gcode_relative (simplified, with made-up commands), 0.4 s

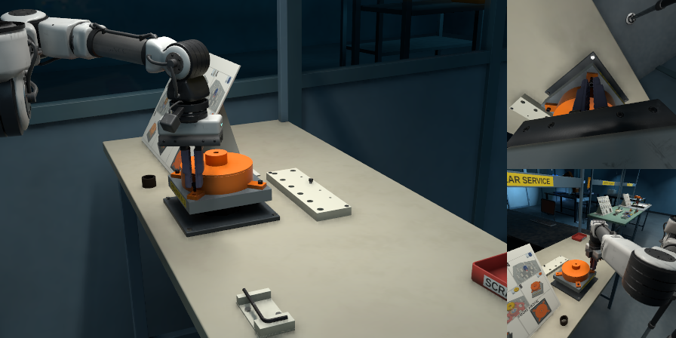R 565 83 99, 0 0 -100, -89 45 0, 8. Base. Camera 263 -946 490, 36 87 -33, 92 -39 -3

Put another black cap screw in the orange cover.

G91 G1 X0.0 Y0.1 Z-6.3 A0.0 B0.0 C0.0 S0.0
